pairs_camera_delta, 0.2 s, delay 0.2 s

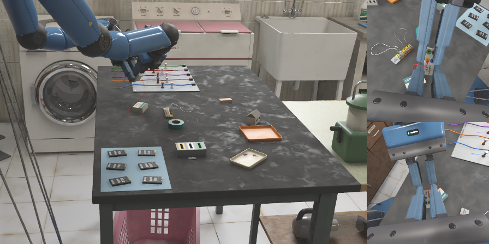R -159 -187 1733, -48 42 77, 77 -22 60, 14. L -177 -164 1758, 45 86 -25, -76 22 -61, 19. Base. Camera 1531, 4 -92 -39

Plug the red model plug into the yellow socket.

R: position x=+36 y=+0 z=-50 | L: position x=+0 y=+0 z=+0 grip=-19
